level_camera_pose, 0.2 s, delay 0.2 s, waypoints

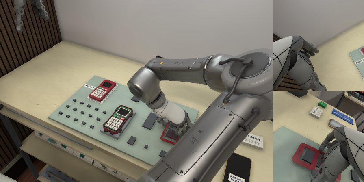R 149 605 515, 9 98 17, 89 0 -45, 36, tips 14 15 126, 16 87 128, 7 47 81, -11 44 71. L -350 305 719, 0 100 0, -32 0 -95, 104, tips 9 10 133, 25 -112 135, 7 -113 135, -11 -113 131. Camera 628, 1 65 76, 100 -2 0
R537651379509598517589500455036t500500500i500500500m500500500r500500500 L412576430500600500468500405104t500500500i500500500m500500500r500500500

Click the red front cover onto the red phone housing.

R538651379508598517589500455028t500506499i500494499m500500496r500500497
